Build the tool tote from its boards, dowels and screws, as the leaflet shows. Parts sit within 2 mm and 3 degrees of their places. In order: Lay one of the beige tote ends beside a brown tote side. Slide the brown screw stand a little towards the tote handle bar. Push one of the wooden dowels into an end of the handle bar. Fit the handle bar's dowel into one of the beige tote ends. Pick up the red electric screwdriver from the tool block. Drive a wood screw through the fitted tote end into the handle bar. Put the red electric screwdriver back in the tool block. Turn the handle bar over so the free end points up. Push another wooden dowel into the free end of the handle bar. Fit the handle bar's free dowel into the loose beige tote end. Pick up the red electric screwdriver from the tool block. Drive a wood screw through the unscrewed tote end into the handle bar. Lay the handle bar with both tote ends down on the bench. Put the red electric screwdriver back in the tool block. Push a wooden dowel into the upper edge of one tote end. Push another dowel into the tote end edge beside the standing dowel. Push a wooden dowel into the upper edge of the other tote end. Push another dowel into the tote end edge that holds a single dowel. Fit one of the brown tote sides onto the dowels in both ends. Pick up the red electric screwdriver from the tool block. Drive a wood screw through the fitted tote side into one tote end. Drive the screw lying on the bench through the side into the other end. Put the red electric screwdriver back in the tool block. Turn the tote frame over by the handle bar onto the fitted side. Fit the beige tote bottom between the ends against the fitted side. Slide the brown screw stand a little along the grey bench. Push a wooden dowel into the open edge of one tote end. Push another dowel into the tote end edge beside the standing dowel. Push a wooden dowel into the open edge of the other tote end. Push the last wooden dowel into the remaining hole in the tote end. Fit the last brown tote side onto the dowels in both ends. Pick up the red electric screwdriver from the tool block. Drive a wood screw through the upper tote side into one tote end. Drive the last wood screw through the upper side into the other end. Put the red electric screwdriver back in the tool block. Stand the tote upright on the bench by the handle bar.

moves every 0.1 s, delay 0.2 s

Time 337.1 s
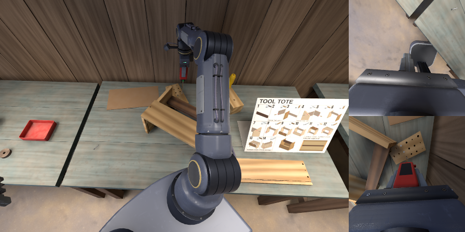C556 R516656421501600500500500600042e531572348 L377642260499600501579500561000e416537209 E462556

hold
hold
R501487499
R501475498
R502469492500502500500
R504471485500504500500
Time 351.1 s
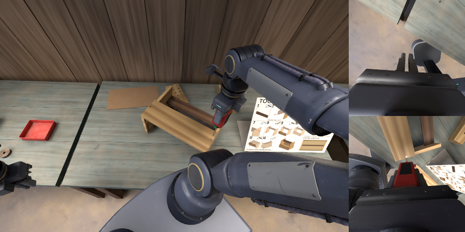C556 R544619324501600500571500571042e565541251 L382656280500600500596500529012e405544231 E462556

R500489499 L513530540500518501500
L511525534501515501503
L509522529501513500500
L509522529501514500500
L510527535500516500500
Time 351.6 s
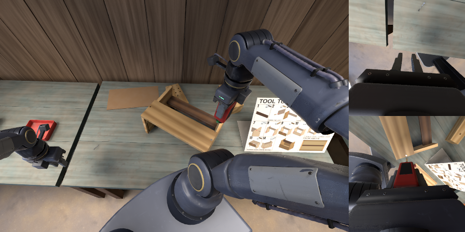C556 R544613324501600499571500571042e565541250 L388672301499600500600501497024e400557251 E462556

L512532541500519500500
L514535545500521500500
L514534545501523500500
L512530540501522500500
L510526532500520500500
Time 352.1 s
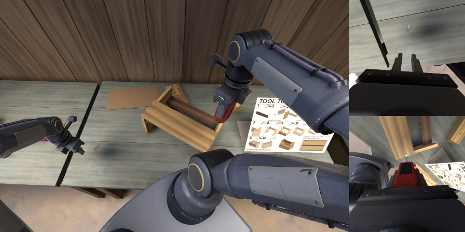C556 R544613324501600500571500571042e565541250 L394688322500600499593500464024e399576269 E462556

L506521519501513500500
L502518507
L500510500501501500500
hold
hold
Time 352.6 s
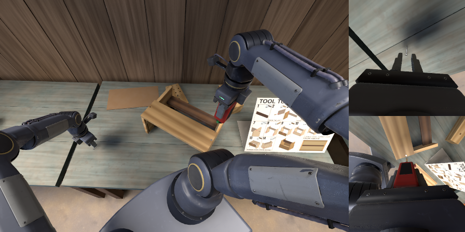C556 R544613324501600499571500571042e565541249 L398700333500600500582500443024e400588276 E462556

hold
hold
L499508499
L498516498500500501500
L498518497
L499514498
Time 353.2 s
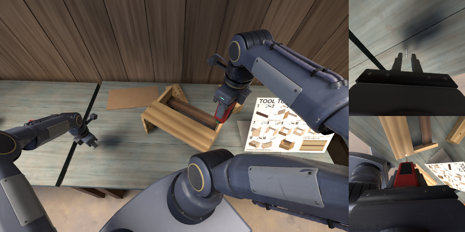C556 R544613324501600499571500571042e565541250 L398703333500600500582500443024e400590277 E462556

L500511498
L500507499
hold
hold
L500501500500500500476
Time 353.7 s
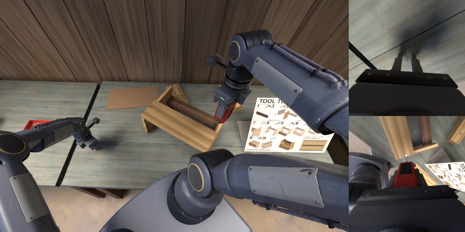C556 R544613324501600499571500571042e565541250 L397709333500600500582500443024e400594279 E462556

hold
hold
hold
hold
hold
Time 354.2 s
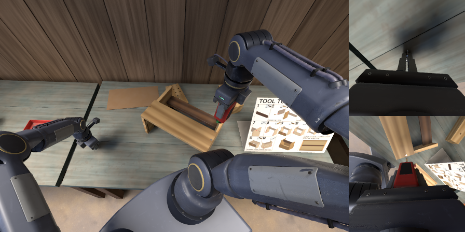C556 R544613324501600499571500571042e565541250 L397709333500600500582500443003e400594279 E462556

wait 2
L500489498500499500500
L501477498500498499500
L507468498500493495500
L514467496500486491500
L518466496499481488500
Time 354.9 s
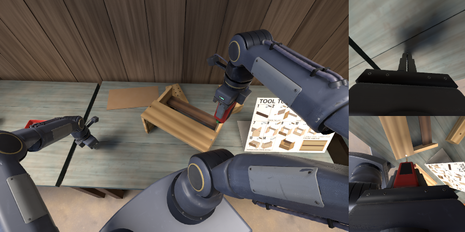C556 R544613324501600499571500571042e565541250 L398703333501600500583499445003e399589276 E462556

L520468495498479486500
L520470495497478485500
L519472495496477484500
L519474496495477484500
L518476496495478484500
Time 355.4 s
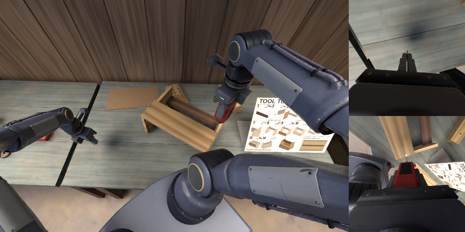C556 R544613324501600499571500571042e565541250 L408687331524597501595477478003e395580268 E462556

L517478497494479484500
L517480498494479484500
L517481500493479484500
L517482500492480484500
L518483502491481484500
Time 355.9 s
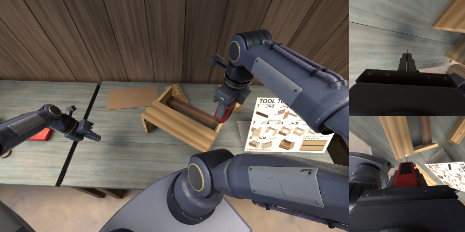C556 R544613324501600499571500571042e565541250 L417675330549587506584450520003e391578262 E462556

L518484503490480483500
L518486505490481483500
L519487506490482483500
L520487508489482483500
L521488510489483483500
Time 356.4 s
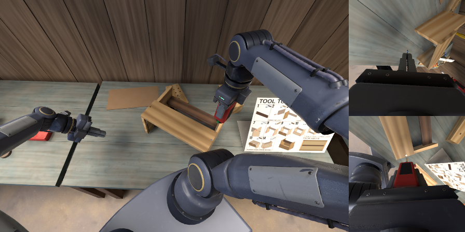C556 R544613324501600499571500571042e565541250 L426667332570570514553436556003e388580260 E462556

L522488513488483482500
L523489515488484482500
L525490517487485481500
L526490519487485481500
L529490522487485481500
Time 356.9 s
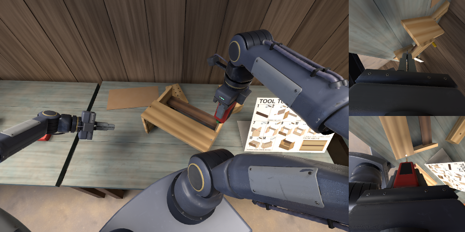C556 R544613324501600499571500571042e565541250 L438661339583550524512441580003e387586263 E462556

L531491523487486481500e501520511
L534491526486487481500e504522514
L535492529486488480500
L538493532487488480500
L539494533487489481500
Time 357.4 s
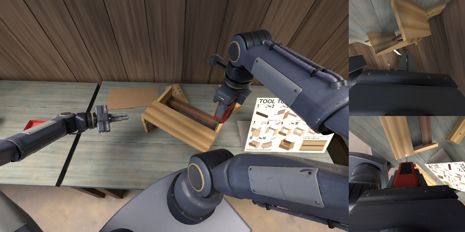C556 R544613324501600499571500571042e565541250 L454656352589526537473467590003e389596270 E462556

L538494531488490483500
L531497526490492486500
L520504516494495491500
L509510507498497496500
L502509501
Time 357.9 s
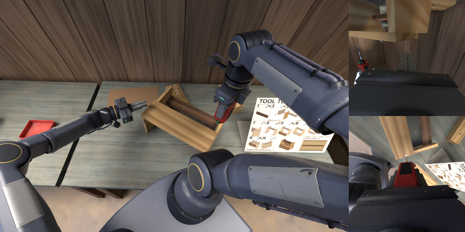C556 R544613324501600499571500571042e565541250 L473654368587508548452499588003e397608279 E462556

hold
hold
hold
hold
L499502498
L499505498
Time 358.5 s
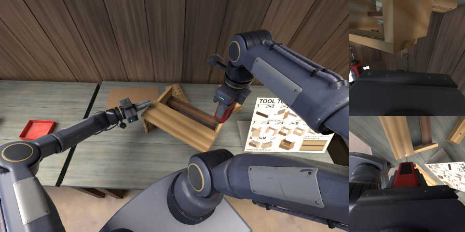C556 R544613324501600499571500571042e565541250 L474657369587507549450500587003e397611280 E462556

L499507498
L500505498
hold
hold
hold
